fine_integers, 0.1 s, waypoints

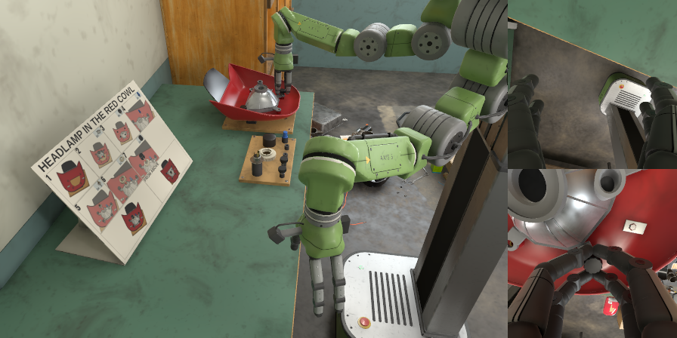R 519 -370 58, 0 0 -100, 21 -98 0, 0, tips 19 -6 147, 18 8 147, -18 7 148, -18 -7 147. L 362 506 126, 0 0 -100, 36 -93 0, 126, tips 18 74 147, 18 -74 147, -18 -74 147, -18 74 147. Base. Camera 386 979 730, 14 -78 -61, -99 -17 -2
51861,-37009,5822,31223,3381,54,0,1866,-588,14712,1842,791,14709,-1842,672,14775,-1842,-721,14738,36191,50618,12563,-30887,-5682,-40,12610,1842,7400,14658,1842,-7407,14654,-1842,-7407,14654,-1842,7407,14654,0,0,0

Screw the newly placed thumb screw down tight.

51857,-36980,5743,31295,2869,86,0,1866,1852,13194,1842,-2576,12504,-1842,-2870,12338,-1842,2772,12431,36190,50629,12558,-30897,-5684,-37,12610,1842,7401,14657,1842,-7409,14653,-1842,-7409,14653,-1842,7409,14653,-13,-32,-4
